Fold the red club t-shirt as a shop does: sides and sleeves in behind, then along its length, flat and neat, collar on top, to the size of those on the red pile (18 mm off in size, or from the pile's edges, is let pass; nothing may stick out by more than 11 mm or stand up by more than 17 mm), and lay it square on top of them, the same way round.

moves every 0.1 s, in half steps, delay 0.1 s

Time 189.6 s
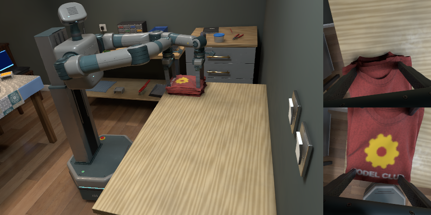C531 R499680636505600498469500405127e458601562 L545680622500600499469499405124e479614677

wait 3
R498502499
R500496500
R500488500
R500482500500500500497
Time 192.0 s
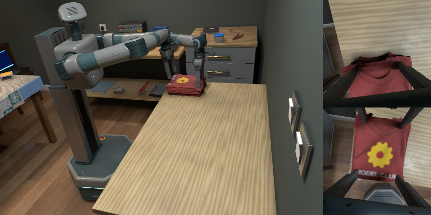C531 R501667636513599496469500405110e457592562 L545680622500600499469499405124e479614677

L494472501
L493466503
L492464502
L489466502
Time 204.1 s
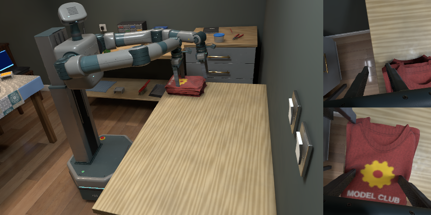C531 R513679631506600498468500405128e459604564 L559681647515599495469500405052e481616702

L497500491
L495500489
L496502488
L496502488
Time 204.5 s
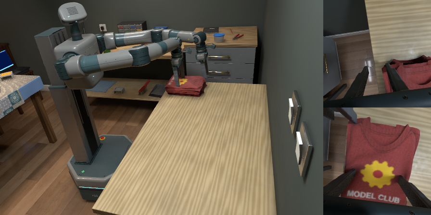C531 R513679631506600498468500405128e459604564 L559680647515599495469500405052e481616701

L496502488
L495502489
L495502489
L495502489
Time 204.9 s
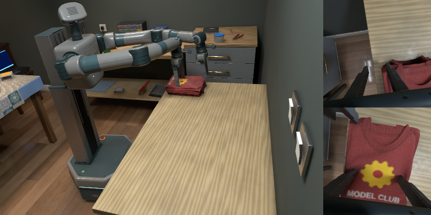C531 R513679631506600498468500405128e459604564 L559680646515599495469500405051e481616701

L495502489
L497502491
hold
hold
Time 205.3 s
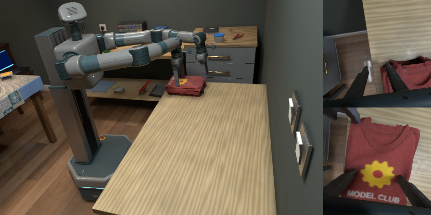C531 R513679631506600498468500405128e459604564 L558680645515599495469500405052e481616700

hold
L496496495
L496490495
L496484495
L493480496
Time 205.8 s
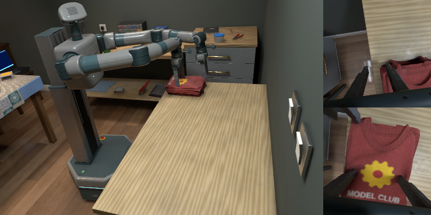C531 R513679631506600498468500405128e459604564 L558680644514599495469500405052e481615700

R498498499 L492474494
R497490498500500500497 L487472494
R495482497 L485470490502500501500
R494474494499500497495 L481470489501500503500
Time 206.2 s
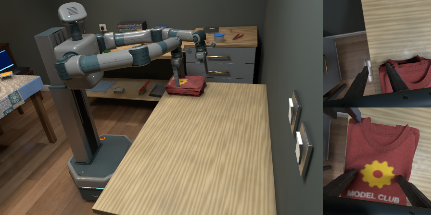C531 R513679631506600498468500405127e459603564 L557677643515599495469500405052e481614700

R491466492e496476492 L477468485501500503500
R489462488501500496495 L472470481502500504500
R485460483499500494500 L467472481502500504500
R483462479499500494495 L465474477501500506500
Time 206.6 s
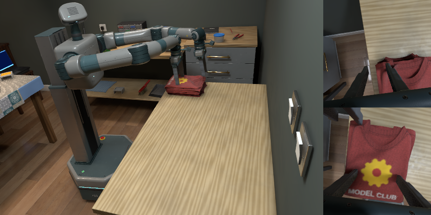C531 R513675630508600497468500405117e458600562 L555672642513599495469500405052e481611700

R480464472497500493500 L463476476501500506500
R477468470497500493494 L462478475501500506500
R475472469497500493500 L462480475503500507500
R475474469498500492494 L462484475503500507500
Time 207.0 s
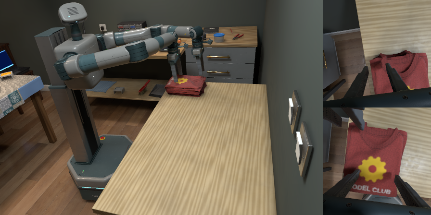C531 R510669627511599496469500405106e457595557 L549669638511599496469500405052e480609700

R476478472498500492500 L465486477
R477482473497500493500 L468488479501500506500
R483488482 L476492486
hold
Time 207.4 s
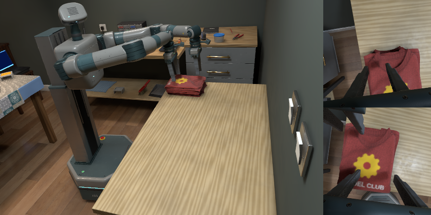C531 R506666622515599495468500405100e455592551 L544667635508600498469500405052e480608698

hold
R497498498500500500500
hold
hold
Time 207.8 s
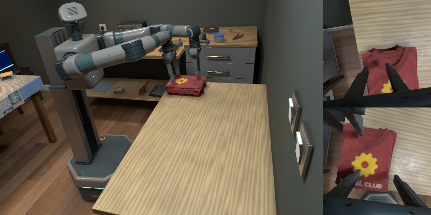C531 R505665621516599494468500405100e454591550 L543666634506600498469500405052e480608698

R492498487
R487498477
R482498462
R481498453
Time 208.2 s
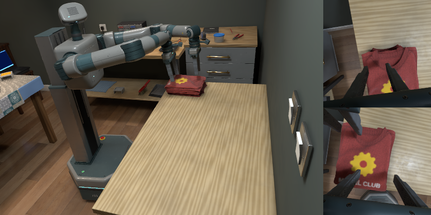C531 R504665619516599494469500405100e454591548 L543666634506600498469500405052e480608698

R481498446
R483498443
R488500439
R493500435
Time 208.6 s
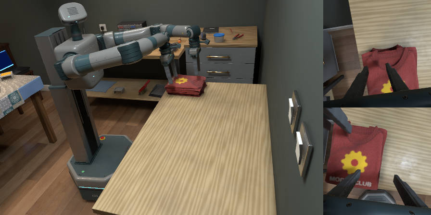C531 R502665611517598495469500405100e451590541 L543666634506600498469500405052e480608698

R500500431
R507500428
R517500427
R527500431e486508464
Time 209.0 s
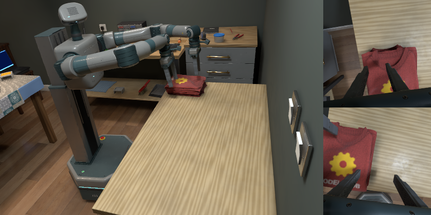C531 R502665600516599495469500405100e448591532 L543666634506600498469500405052e480608698

R539502434501500503500e489508473
R548502438e493512481 L497498501500500500495
R556504444 L490498501499500497500
R562506450 L480498501499500497495
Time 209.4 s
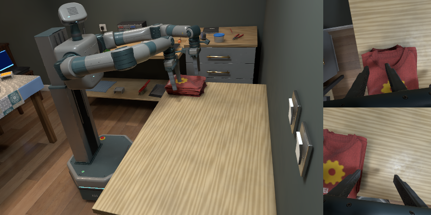C531 R508666590515599495469500405100e445592526 L542666634506600498469500405047e480608698

R567506458 L468498501499500494500
R571508466500500500500 L461500501499500494496
R573510474 L456502497499500494500
R572514483500500500500 L457504493499500494497
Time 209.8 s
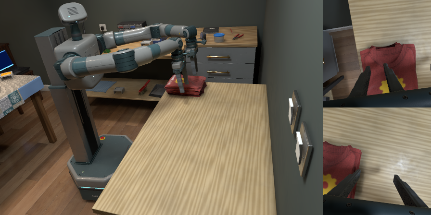C531 R519667583514599495469500405100e446595527 L538666634509600497469500405039e480608702

R569516490500500500500 L457506488498500496500
R564516497 L458508484498500496497
R555518503500500500500 L459510478498500496500
R547520509 L464512474498500496500
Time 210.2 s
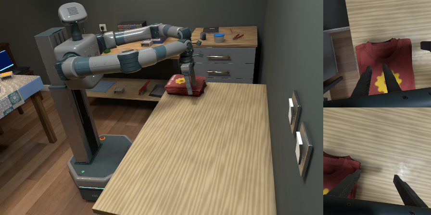C531 R529670581513599496469500405100e450599533 L532668632512599496469500405033e480609707

R537520513 L468512472498500496500
R529522517 L474512471498500496497
R522520517 L478510471
R515518517 L483510475
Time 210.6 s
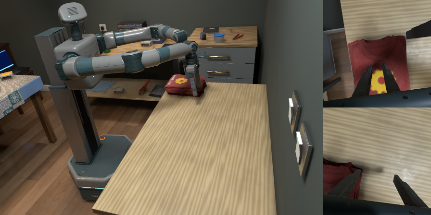C531 R536674583513599496469500405100e453602541 L527670628515599495469500405030e480610707

R508512513 L488512482
L492514490
L496518495
L497522498
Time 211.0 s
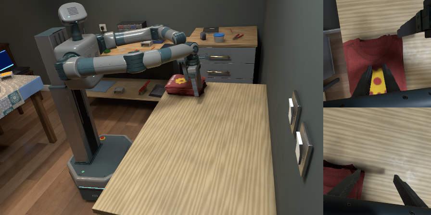C531 R538676585513599496469500405100e455604544 L526672625515599495469500405030e480611706

L498524499
L497526501
L497522501
L497518501
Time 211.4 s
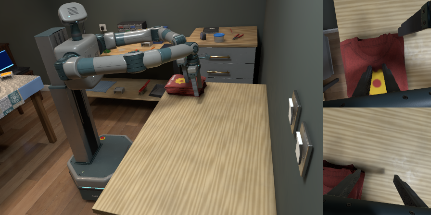C531 R538676585513599496469500405100e455604544 L526676625515599495469500405030e480613706

L497512501
hold
hold
hold
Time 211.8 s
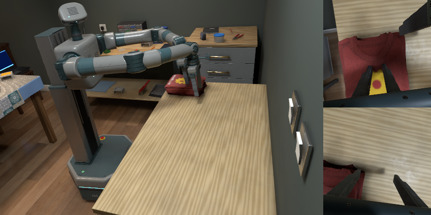C531 R538676585513599496469500405100e455604544 L526678625515599495469500405030e480615706

hold
hold
hold
L500500500
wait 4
R497500501 L497500501
R497504501 L497502501
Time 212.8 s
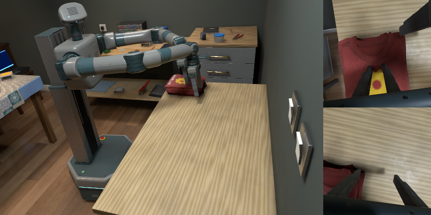C531 R538676585513599496469500405100e455604544 L526679625515599495469500405030e480615706

R497508501 L497504501
R497510498 L499506502
R497512498 L500508500
R497512498
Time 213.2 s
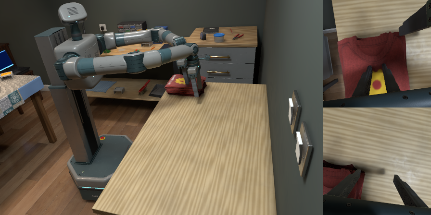C531 R538677585513599496469500405100e455605544 L526679625515599495469500405030e480615706

R496514499
R497514501 L499506502
R497512501
R498510499
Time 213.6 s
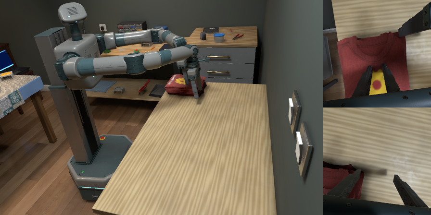C531 R537680584513599496469500405100e455606544 L526679625515599495469499405030e480615706

R499506502
hold
R501502503
R501502506
hold
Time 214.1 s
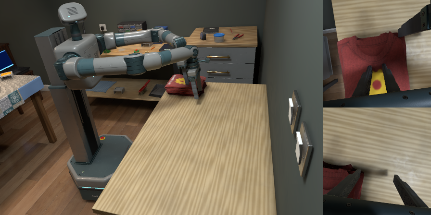C531 R537681585513599496469500405099e455607544 L526679625515599495469499405030e480615706

R502502508
R502500508
R503500509
hold
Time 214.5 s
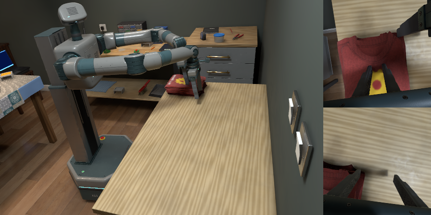C531 R538681586513599496469501405099e455607545 L526679625515599495469499405030e480616706

R503502507
R503502507
R502502508
hold
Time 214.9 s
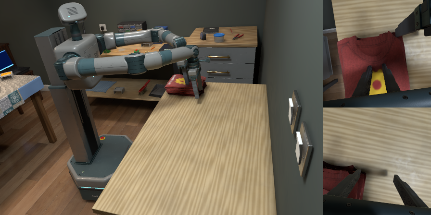C531 R539681586513599496469500405099e456607546 L526679625515599495469499405030e480616706

R501500506
hold
hold
R499502502
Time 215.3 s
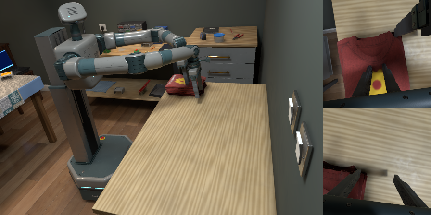C531 R539681587513599496469501405099e456607547 L526679625515599495469499405030e480616706

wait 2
R499494502 L499496502
R499486502 L499488504
R497476501499500502500 L503478509
R494470501 L505472518502500501504
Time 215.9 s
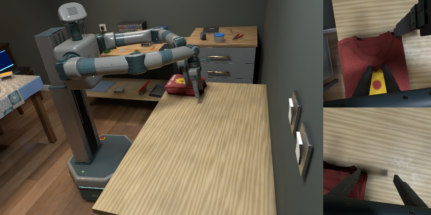C531 R539680587513599496469500405099e456607547 L526679625515599495469500405030e480615706

R492468502 L509466526
R490470501501500503500 L513466535501500503508
R489472502 L519468544502500504500
R487476501502500504500 L524474550501500506504
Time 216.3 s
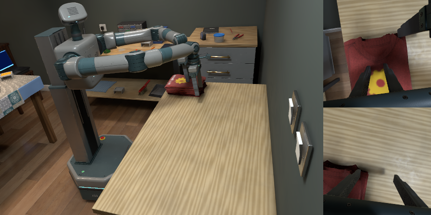C531 R539676588512599496469500405100e456605548 L527675628514599495469500405038e480613708

R483480503501500506500 L531478554501500506500
R481484504 L536482558501500506503
R477486506501500506500 L539486557502500504500
R473488508 L540492555502500504503
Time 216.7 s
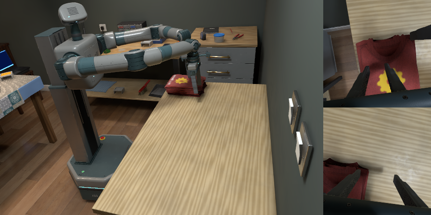C531 R537673588510599497469500405100e456603547 L532671636511599496469499405045e479611711

R473492508502500504500 L540496548502500504500
R472496510 L540500541502500504500
R472500510501500503500 L537504532
R474502509501500503500 L532506524
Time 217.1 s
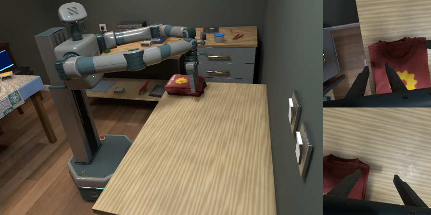C531 R533672590508600497469500405100e455602546 L539670644508600497469499405048e479611712

R476504508 L528510516502500501500
R478506507 L524510511502500501503
R482510505 L517512507
R487512506 L512514503
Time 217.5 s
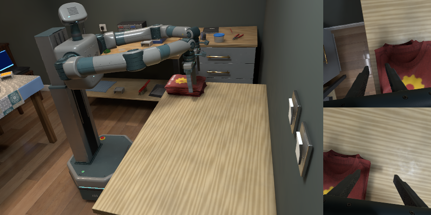C531 R529672591507600497469500405100e454602544 L544672647507600497469500405051e480611710

R491512503 L506514502
R493510503 L503512499
R494510501 L501512498
R496510499 L498510499
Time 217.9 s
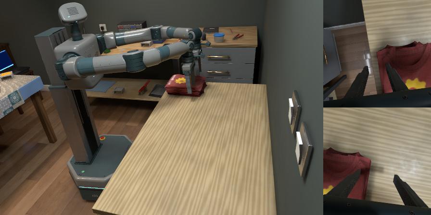C531 R528674592507600498469500405100e454603543 L546674648507600498469500405051e480612708

R498514499 L498512499
R498516499 L498514499
R498518499 L498518499
R497516501 L498518499
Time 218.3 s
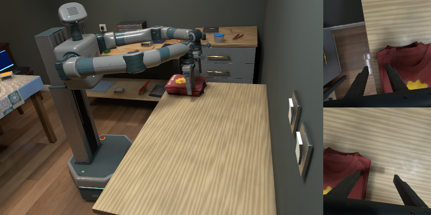C531 R528677592507600498469500405100e454604543 L547677648507600498469500405051e480614708

R497514501 L497516501
R498512499 L497514501
R498508499
hold
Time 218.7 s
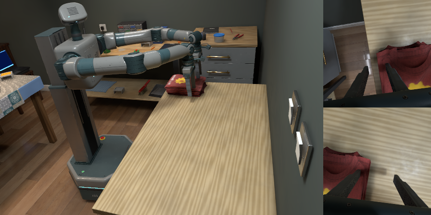C531 R528679592507600498469500405100e455605543 L547679648507600498469500405051e480615708

hold
L500504500
R501502498
L503502499
R502502497 L503502499
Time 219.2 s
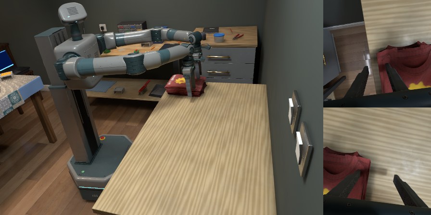C531 R528680592507600498469500405100e455606543 L547680648507600497469500405051e480615708

R503500495 L506502499
R503500495 L506502499
R505500496 L507502500
R505502496 L507502500
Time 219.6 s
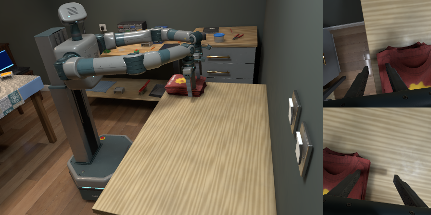C531 R529680592507600498469500405100e455606543 L547680648506600497468500405051e480615707

R506502494 L507502500
L507502500
R504500493
R503500495 L506502499
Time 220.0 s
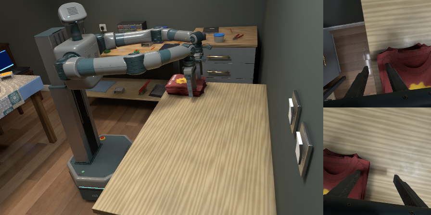C531 R530680591507600498469500405100e455606544 L548680647506600497468500405051e480615706

R503500495 L504502501
R502502497 L504502501
R502502497
hold
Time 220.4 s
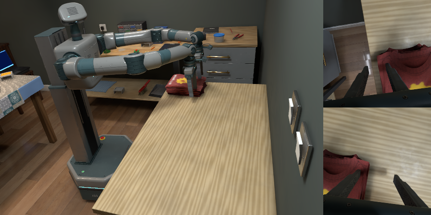C531 R530680591507600498469500405100e455606544 L549680647506600497468500405051e480615705

hold
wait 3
L503502499
R502500497
L504502498
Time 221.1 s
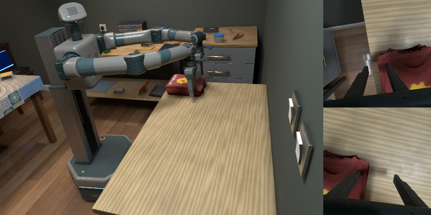C531 R531680591507600498469500405100e455607544 L550680647506600497468500405051e480615705

R505500496 L504502498
L506502499
R505502496 L506502499
R505502496 L506502499
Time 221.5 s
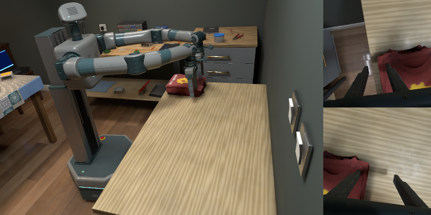C531 R531680590507600498469500405100e455607545 L550680647506600498468500405051e480615704

R507502497 L507502497
R507500497 L507502497
R507500497 L507502497
L507502497
